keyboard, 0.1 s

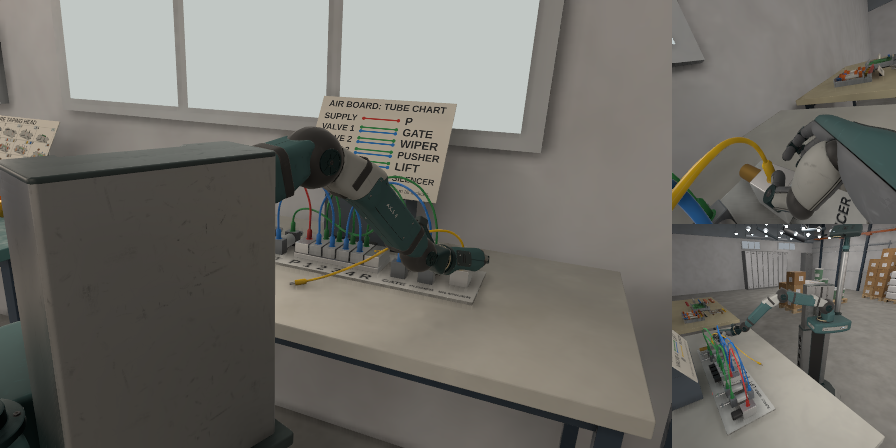R 326 436 1153, 15 49 86, 99 -7 -14, 10, tips 19 29 106, 18 63 108, 7 44 65. Base. Camera 502, 1 29 96, 100 -4 0

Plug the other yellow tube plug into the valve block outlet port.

> a7 r6 s10 x1 middle 0 0 1
